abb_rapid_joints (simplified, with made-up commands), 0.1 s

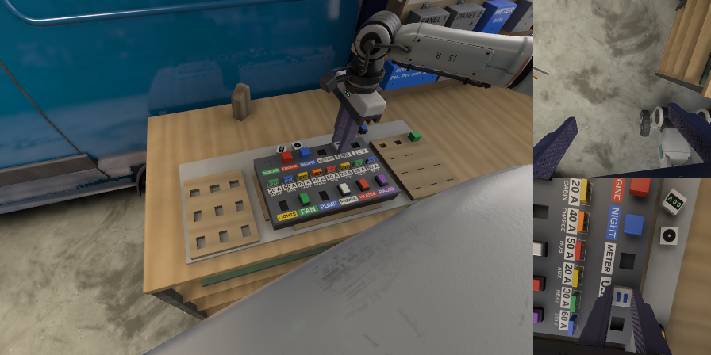R joints 72 72 -76 101 -96 87 131, 431 -405 64, 0 0 -100, 98 -21 0, 25. L joints 121 79 -92 111 -73 114 -133, 349 400 276, 0 0 -100, 20 -98 0, 128. Torso joints 287. Base. Head -28 53. Camera 135 -34 506, 53 -28 -80, -47 -88 0
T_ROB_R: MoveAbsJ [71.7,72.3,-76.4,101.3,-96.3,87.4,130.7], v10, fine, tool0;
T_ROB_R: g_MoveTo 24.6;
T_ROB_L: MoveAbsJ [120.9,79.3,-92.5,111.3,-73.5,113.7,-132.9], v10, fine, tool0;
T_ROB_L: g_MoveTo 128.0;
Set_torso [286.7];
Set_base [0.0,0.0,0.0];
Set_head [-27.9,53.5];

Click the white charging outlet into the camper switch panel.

T_ROB_R: MoveAbsJ [70.2,71.8,-77.1,100.6,-97.1,85.5,130.4], v80, fine, tool0;
T_ROB_R: g_MoveTo 0.0;
T_ROB_L: MoveAbsJ [120.8,79.0,-92.5,111.1,-73.4,113.7,-132.8], v20, fine, tool0;
Set_head [-28.0,53.5];
